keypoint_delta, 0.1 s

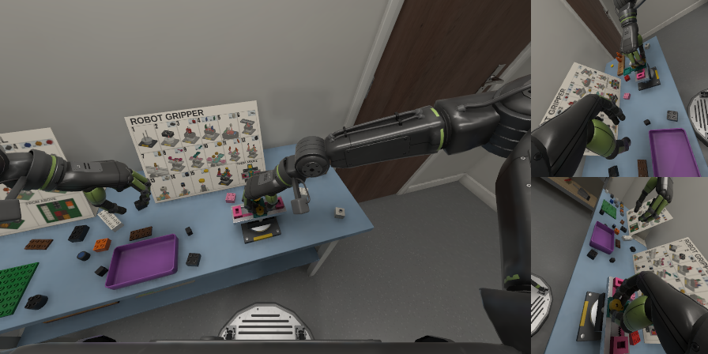R -13 452 279, 0 100 2, -99 0 12, 15, tips 16 32 124, 23 64 125, 5 61 123, -10 42 56, -22 42 51. L -305 366 238, 0 100 1, -77 0 -64, 31, tips 15 -24 124, 24 -70 126, 6 -70 125, -10 -40 66, -21 -39 59. Base. Head 0 49. Camera 1403, 0 75 66, 100 0 0

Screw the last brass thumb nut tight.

R498501500486500497517500502t504524491i499488496m500493497r500502499l500500500 L500500500495500498502500503t501500500i500500500r500500500l500500500 B500500500 E500500
